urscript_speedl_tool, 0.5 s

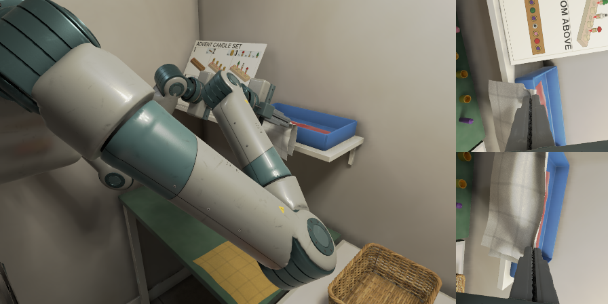R 155 245 752, 65 45 61, 33 -89 31, 2. L 22 247 893, 65 45 61, 34 -89 30, 2. Base. Camera 705, 0 41 91, 100 0 0

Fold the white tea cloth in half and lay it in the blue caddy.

speedl(in_tool([-0.033, 0.117, -0.028, -0.02, 0.00, 0.01]), a=5) # right
rq_move(245) # right
speedl(in_tool([-0.032, 0.118, -0.028, -0.01, 0.00, -0.01]), a=5) # left
rq_move(245) # left
set_base([0.000, 0.000, 0.000])
